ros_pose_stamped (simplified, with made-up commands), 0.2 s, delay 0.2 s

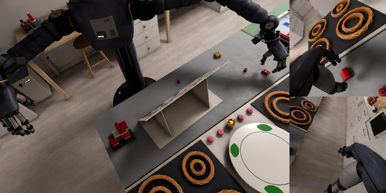R 610 -226 335, 0 0 -100, 97 25 0, 96, tips 15 -12 123, 21 106 124, 4 106 125, -13 107 122, -28 104 102. L 310 831 54, 0 0 -100, -86 -52 0, 52, tips 15 -13 125, 24 -81 126, 7 -80 125, -10 -40 66, -22 -39 59. Base. Camera 893 267 796, -55 -12 -83, 4 98 -17
right_pose: {position: {x: 0.6096, y: -0.2264, z: 0.3346}, orientation: {x: 0.611, y: 0.792, z: -0.002, w: 0.000}}
right_gripper: {position: 0.0960}
right_thumb: {thumb_x: 0.0150, thumb_y: -0.0120, thumb_z: 0.1231}
right_index: {index_x: 0.0211, index_y: 0.1056, index_z: 0.1242}
right_middle: {middle_x: 0.0040, middle_y: 0.1063, middle_z: 0.1253}
right_ring: {ring_x: -0.0125, ring_y: 0.1067, ring_z: 0.1216}
right_little: {little_x: -0.0282, little_y: 0.1044, little_z: 0.1022}
left_pose: {position: {x: 0.3101, y: 0.8307, z: 0.0538}, orientation: {x: 0.871, y: -0.491, z: 0.000, w: 0.000}}
left_gripper: {position: 0.0522}
left_thumb: {thumb_x: 0.0145, thumb_y: -0.0131, thumb_z: 0.1248}
left_index: {index_x: 0.0242, index_y: -0.0806, index_z: 0.1258}
left_middle: {middle_x: 0.0066, middle_y: -0.0801, middle_z: 0.1254}
left_ring: {ring_x: -0.0101, ring_y: -0.0399, ring_z: 0.0657}
left_little: {little_x: -0.0217, little_y: -0.0388, little_z: 0.0595}
base: {forward: 0.0000, left: 0.0000, turn_left: 0.000}

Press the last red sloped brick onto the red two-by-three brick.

right_pose: {position: {x: 0.6098, y: -0.2262, z: 0.3345}, orientation: {x: 0.611, y: 0.792, z: -0.002, w: 0.000}}
left_pose: {position: {x: 0.3105, y: 0.8305, z: 0.0227}, orientation: {x: 0.871, y: -0.491, z: 0.000, w: 0.000}}
left_gripper: {position: 0.0377}
left_thumb: {thumb_x: 0.0146, thumb_y: -0.0208, thumb_z: 0.1249}
left_index: {index_x: 0.0235, index_y: -0.0708, index_z: 0.1259}
left_middle: {middle_x: 0.0066, middle_y: -0.0720, middle_z: 0.1254}
left_ring: {ring_x: -0.0101, ring_y: -0.0398, ring_z: 0.0661}
left_little: {little_x: -0.0215, little_y: -0.0393, little_z: 0.0596}
